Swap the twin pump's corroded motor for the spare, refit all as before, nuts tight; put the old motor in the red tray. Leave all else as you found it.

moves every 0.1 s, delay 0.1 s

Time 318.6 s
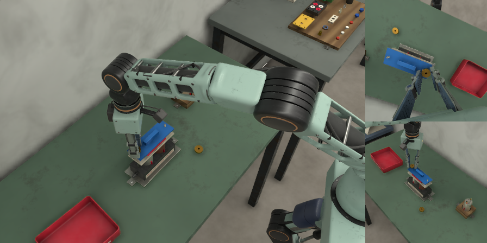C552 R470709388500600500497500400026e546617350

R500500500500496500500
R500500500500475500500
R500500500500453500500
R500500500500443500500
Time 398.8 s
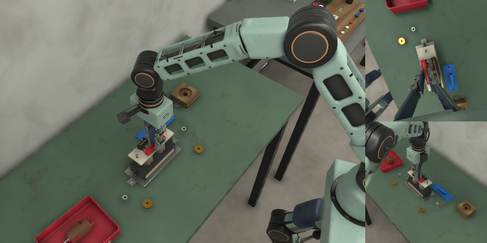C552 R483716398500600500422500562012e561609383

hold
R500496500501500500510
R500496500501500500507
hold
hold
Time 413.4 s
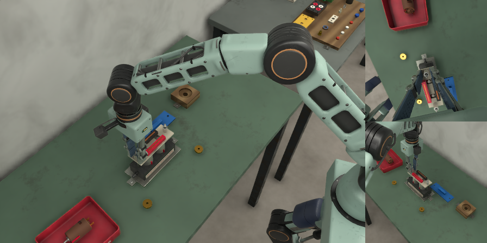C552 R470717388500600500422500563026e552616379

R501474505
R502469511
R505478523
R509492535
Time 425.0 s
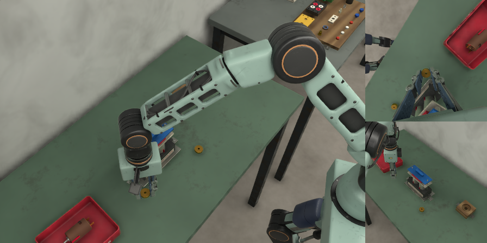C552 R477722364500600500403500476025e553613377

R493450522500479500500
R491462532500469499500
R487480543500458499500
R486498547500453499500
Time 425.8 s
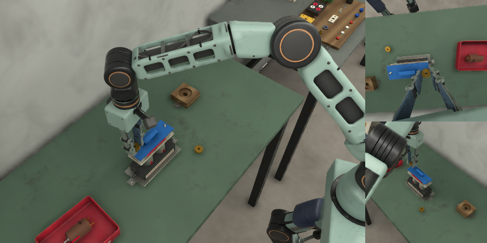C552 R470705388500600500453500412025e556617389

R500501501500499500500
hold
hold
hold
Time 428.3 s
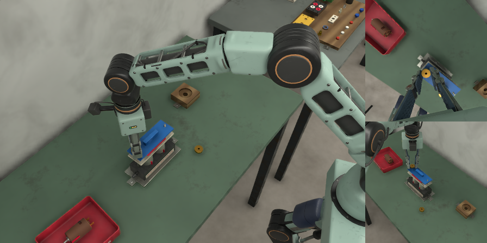C552 R470709388500600500483500599025e552613374

R499502501501560500500
R499501501501560500500
R499501501501559500500
R499501501501559500500e498500490
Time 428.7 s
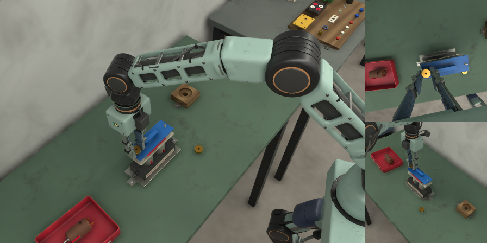C552 R470710388500600499566500575025e551613369

R499501501501560500500
R499501501501561500500
R499501501501560500500
R499501501501560500500
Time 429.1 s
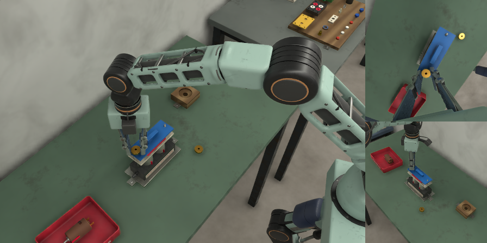C552 R470710388500600499600500495025e550613364

R499501501501560500500
R499501501501559500500
R500501501501560500500
R500501502500560500500
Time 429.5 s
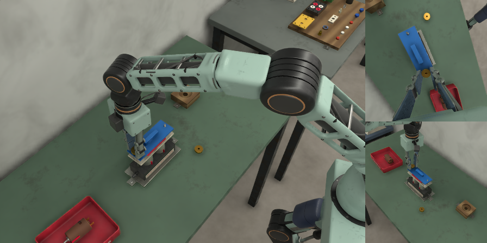C552 R470710388499600500558500419025e548614358

R500501501500555500500
R499501501501534500500
R499501501500512499500
R500501501500502500500
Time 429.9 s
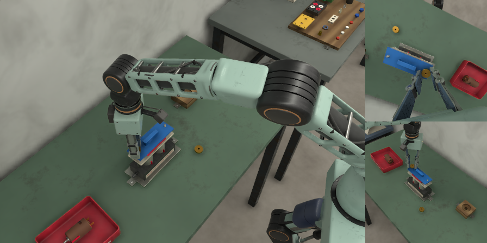C552 R470710388500600500498500400025e547615353

hold
hold
R500501501500500500510
R500501501500500500508
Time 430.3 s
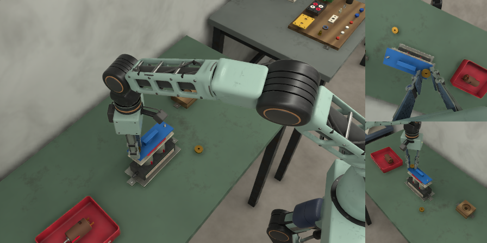C552 R470710388500600500497500400025e547615353

hold
hold
R499499500500495500500
R499500500500475500500
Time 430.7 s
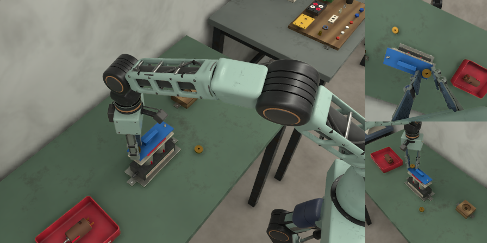C552 R470710389500600500498500400033e547615353

R500500500500453500500
R501500499500443500500
R500500500500440500500
R500500500500441500500
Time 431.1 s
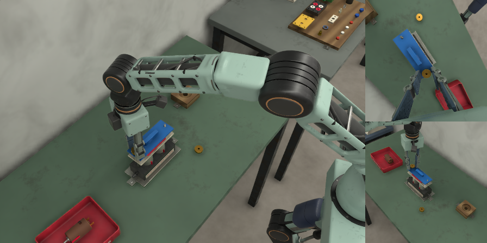C552 R470710388500600500563500422033e548614357

R500499500500441500500
R500499500500441500500
R500500500500441500500
R500500500500442499500
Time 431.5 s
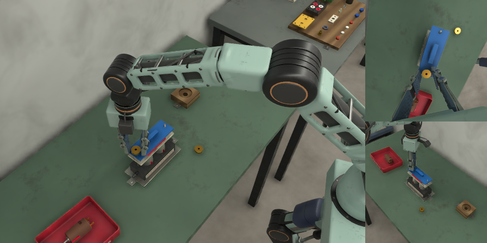C552 R470710389500600500600500501033e550613362

R500500500500442499500
R500500500500441500500
R500500500500441500500
R500499499500441500500
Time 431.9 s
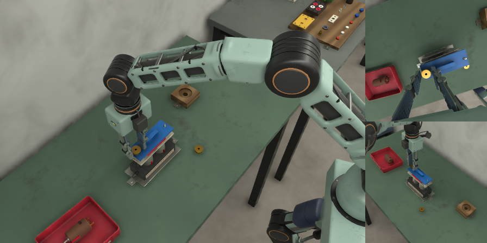C552 R470710389500600500562500579033e551613368

R500500499499441499500
R500500500499441499500
R500500501500442500500
R500500500500441500500
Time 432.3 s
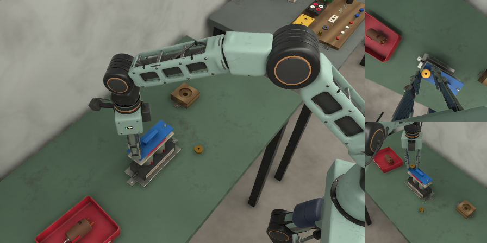C552 R470709389500600500477500597033e552613374

R500500499500442500500
R500500500499441500500
R500500500500441500500
R500500500500441500500
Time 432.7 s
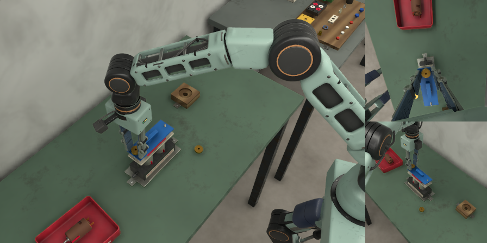C552 R470709389500600500410500543033e554614379

R500500499500441500500
R500500500500441500500
R501500500500442499500
R500500500500442499500
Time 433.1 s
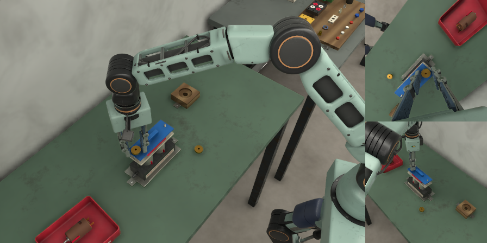C552 R470709388500600500410500457033e555616385

R500500500499445500485
R500500500499465500500
R500499500500488500500
hold
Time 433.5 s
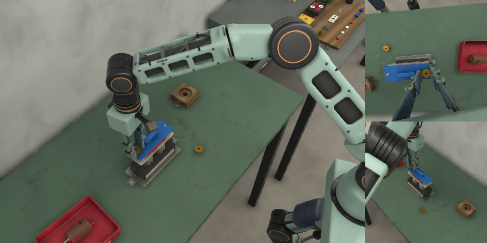C552 R470709389500600500454500411026e555618390

hold
hold
R500500500500504500500
R500500500500525500490
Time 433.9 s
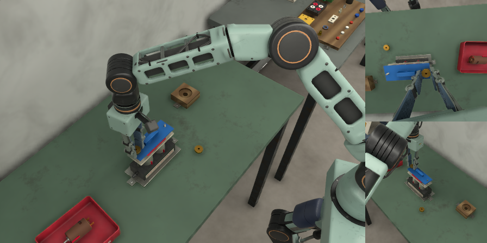C552 R470709389500600500453500412025e555618390

R500500500500547500500e500496493
R500500500500558500500
R500500500501559500500
R500500500501559500500
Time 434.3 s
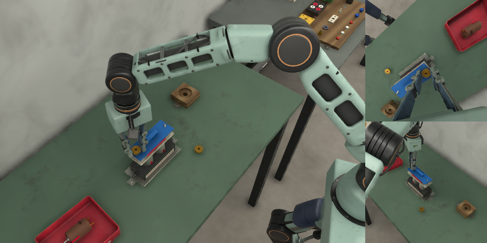C552 R470709389500600500407500462025e555617387

R500500500501559500500
R500500500501558500500
R500500500501559500500
R500500500501560500500
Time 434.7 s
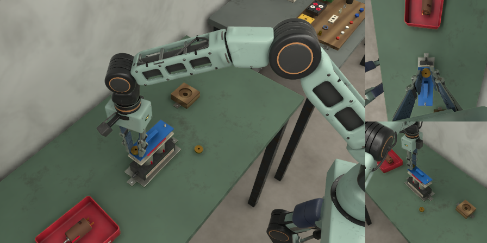C552 R470709388500600500413500549025e554614381

R500500500501559500500
R500500500501559500500
R500500500501558500500
R500500500501559500500
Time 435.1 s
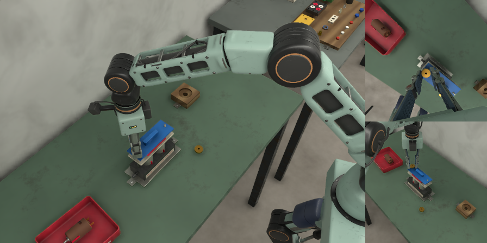C552 R470709388500600500484500599025e553613375

R500500501501559500500
R500500501501559500500
R500500501501559500500
R500500501501560500500
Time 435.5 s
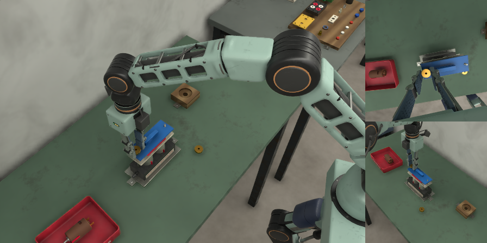C552 R470709388500600499567501574025e551613369

R500500501501558500500
R500499501501558500500
R500499501501559500500
R500499501501559500500
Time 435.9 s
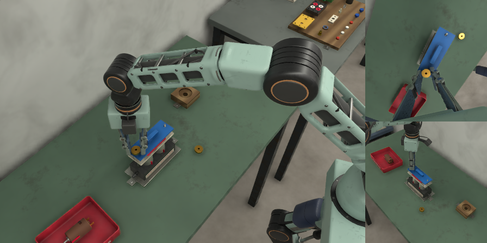C552 R470709388499600500600501495025e550613363

R500499501500559500500
R500499501500559500500
R500499501501559499500
R500499501500559499500
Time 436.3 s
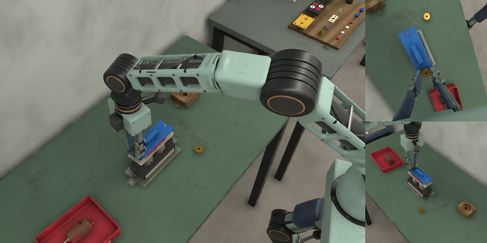C552 R470710388499600500558500418025e548614357

R500499501500554500500
R500499501500534500500
hold
hold
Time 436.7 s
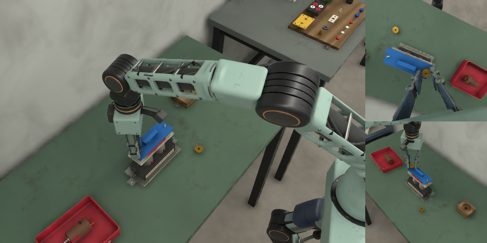C552 R470710388500600500498500400025e547615352

R500499501500500500500
hold
hold
R500499501500499500510
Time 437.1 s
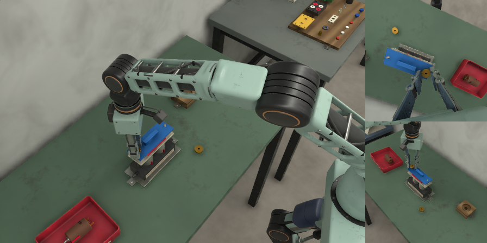C552 R470710388500600500497500400025e546616352

R500499501500499500507
hold
hold
R500501499500495500500
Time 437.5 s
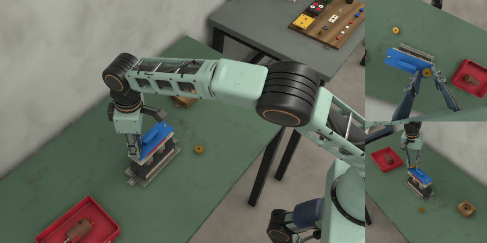C552 R470709389500600500497500400032e546615352

R500501500500475500500
R500500500500453500500
R500500500500443499500
R500500499500441499500
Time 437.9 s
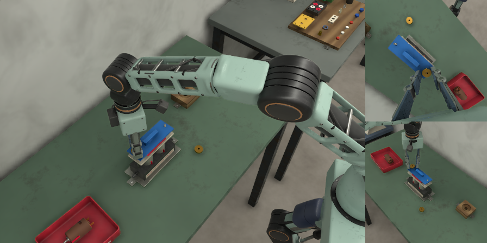C552 R470709389500600500543500410032e547615355

R500500500500440500500
R500500500500440500500
R500500500499441500500
R500500500499441500500
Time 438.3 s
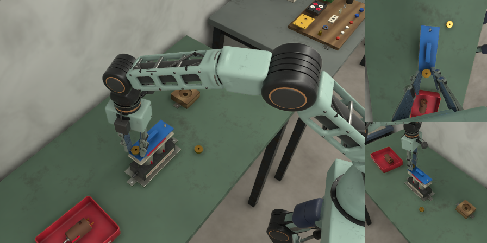C552 R470709388500600500598500479032e549613360

R500500500500441500500
R500500499500441500500
R500500500500441499500
R500500501500441499500
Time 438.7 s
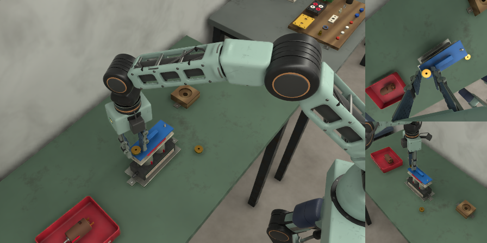C552 R470709388500600500578500563032e551613366

R500501500500441500500
R500500499499441500500e505501517
R501500500500441500500
R500500501500442500500
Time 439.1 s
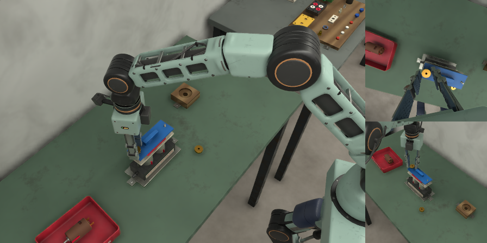C552 R470709388500600500500500600032e552613372

R500500499500441499500
R500500499500441499500
R500501500499441500500
R500501500499441500500
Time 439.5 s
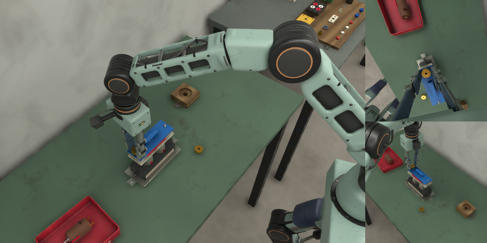C552 R470709388500600500422500562032e553614378

R500500500500441500500
R500500500500441500500
R500500500500441500500
R500500500500441500500
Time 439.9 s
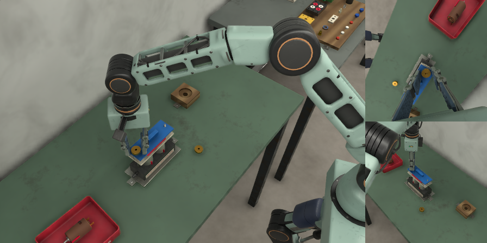C552 R470709388500600500403500477032e554616384

R500500500500442500500
R500501500500446500485
R500501500499465500500
R500500500499488500500
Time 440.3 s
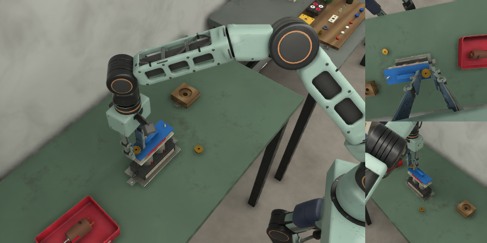C552 R470709388500600500450500413029e555618389

R500499500500498500500
hold
hold
R500499500500505500500
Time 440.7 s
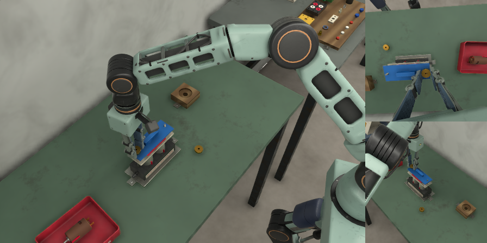C552 R470710389500600500454500411025e555618390

R500499500500525500490
R500499500500547500500
R500499500500558500500
R500499500500559500500
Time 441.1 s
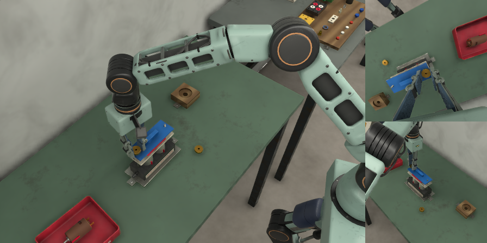C552 R470710389500600500418500443025e555617388

R500499500501558500500
R500499500501559500500
R500499500501560500500
R500499500501560500500
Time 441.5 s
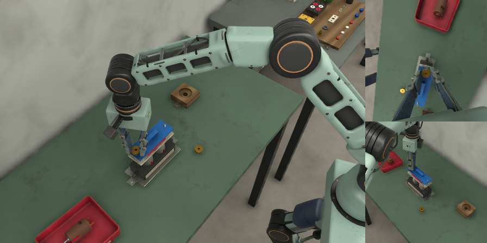C552 R470710389500600500404500528025e554615382

R500499500501559500500
R500499500500559500500e497498490
R500499500500559500500
R499499500501558500500
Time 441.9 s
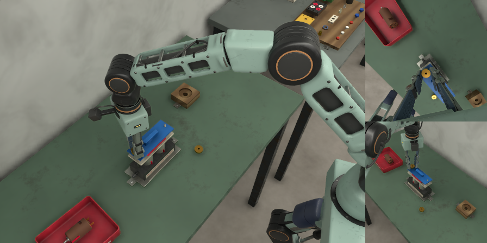C552 R470710388500600500462500592025e553613376

R499499500501560500500
R499499501500560500500
R499499501500559500500
R499499501501559500500
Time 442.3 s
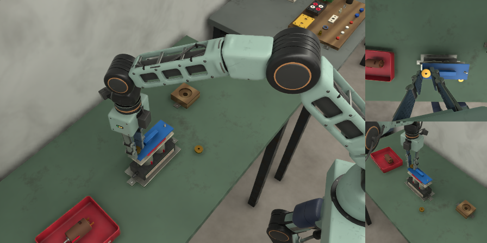C552 R470710388500600500548500588025e552613371

R499499501501560500500
R500499501501559500500
R500499501501558500500
R500499501501558500500
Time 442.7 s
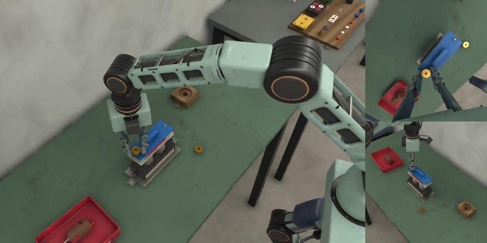C552 R470710388500600500599500517025e550613365

R500499501501560500500
R500499501501560500500
R500499501500559500500
R500499501500559500500
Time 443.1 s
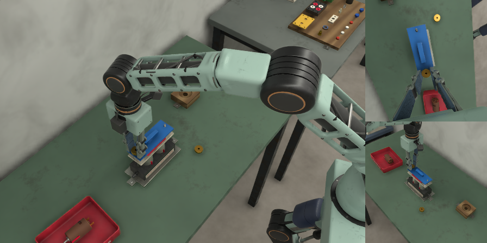C552 R470710388500600500574500433025e549614359

R500499501501558500500
R500499501501555500500
R500498501500534500500
hold
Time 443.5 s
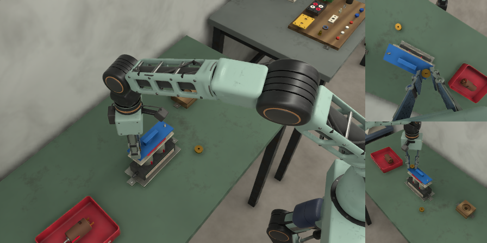C552 R470710388500600500502500400025e547615353

R500498501500502500500
hold
hold
R500498501500499500510
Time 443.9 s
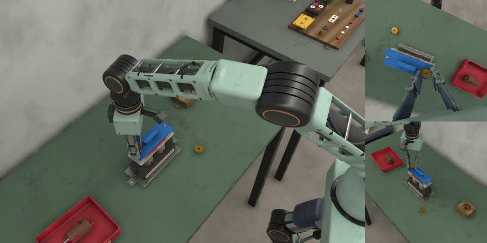C552 R470710388500600500497500400025e547616352

R500498501500499500508
hold
hold
R500501499500495499500
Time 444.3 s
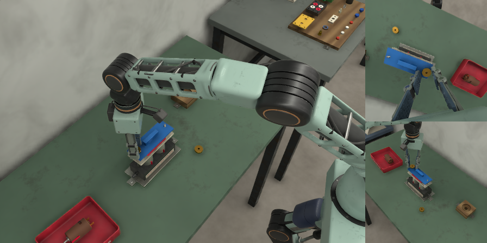C552 R470709389499600500497500400033e547615353

R500502499500475499500
R500501500500453500500
R501500501500443500500
R501500500500441500500
